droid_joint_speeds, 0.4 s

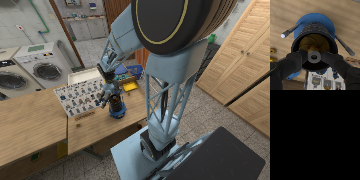R joints -2 3 8 130 -1 46 -88, 489 72 1052, 0 0 -100, -15 99 0, 21, tips 0 -25 175, 30 114 166, 0 19 177, -30 114 166. Torso joints 481. Base. Camera 8 162 1632, 58 -35 -73, -51 -86 0

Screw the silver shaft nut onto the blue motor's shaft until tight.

[-0.07, 0.01, -0.07, -0.01, 0.00, 0.02, 1.55, 0.96, 0.000, 0.000, 0.000, 0.000, -0.017, 0.010, 0.000, 0.000, 0.000, 0.000, -0.017, 0.011, 0.000, 0.000, 0.000, 0.000]
